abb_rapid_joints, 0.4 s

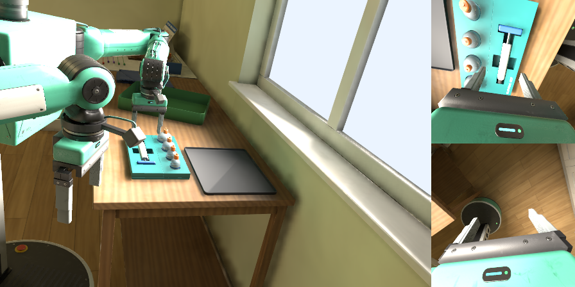R joints 132 79 -116 125 -75 98 -135, 422 -396 242, 0 0 -100, 0 -100 0, 110. L joints 91 62 -95 141 87 -87 12, 371 233 111, 0 0 -100, -92 -39 0, 75. Torso joints 579. Base. Camera 652 -928 633, -3 91 -41, 98 11 18
T_ROB_R: MoveAbsJ [131.9,79.1,-116.4,124.6,-75.4,98.0,-135.3], vmax, fine, tool0;
T_ROB_R: g_MoveTo 110.0;
T_ROB_L: MoveAbsJ [90.5,61.6,-94.7,140.6,86.7,-87.1,12.2], vmax, fine, tool0;
T_ROB_L: g_MoveTo 75.4;
Set_torso [578.9];
Set_base [0.0,0.0,0.0];

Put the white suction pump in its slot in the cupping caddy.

T_ROB_R: MoveAbsJ [131.9,79.2,-116.4,124.7,-75.4,97.9,-135.3], vmax, fine, tool0;
T_ROB_L: MoveAbsJ [95.4,62.0,-92.1,137.6,93.9,-90.1,8.8], vmax, fine, tool0;
T_ROB_L: g_MoveTo 110.0;
Set_torso [579.8];
